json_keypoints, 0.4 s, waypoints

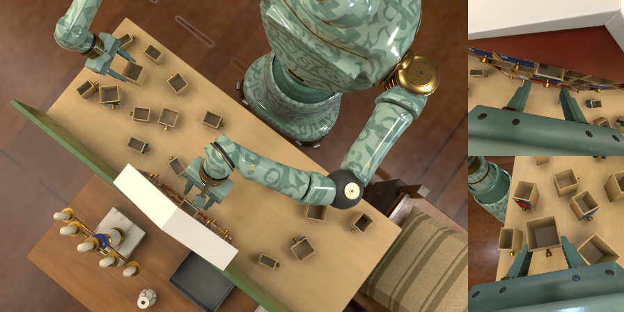R 466 -421 81, -14 53 -83, 97 25 0, 53. L 628 8 264, 55 0 -83, 0 -100 0, 54. Base. Camera 569 84 1335, -8 -6 -100, -62 79 0
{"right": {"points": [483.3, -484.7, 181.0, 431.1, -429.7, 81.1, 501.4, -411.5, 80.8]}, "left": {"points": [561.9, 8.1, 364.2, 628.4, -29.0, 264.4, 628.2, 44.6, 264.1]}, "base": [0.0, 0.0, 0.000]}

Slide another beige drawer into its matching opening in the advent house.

{"right": {"points": [483.1, -485.2, 204.0, 435.2, -428.8, 104.4, 496.0, -413.1, 103.9]}, "left": {"points": [560.7, 7.9, 363.8, 627.0, -10.9, 263.8, 626.9, 26.2, 263.6]}, "base": [-0.1, 0.0, 0.000]}
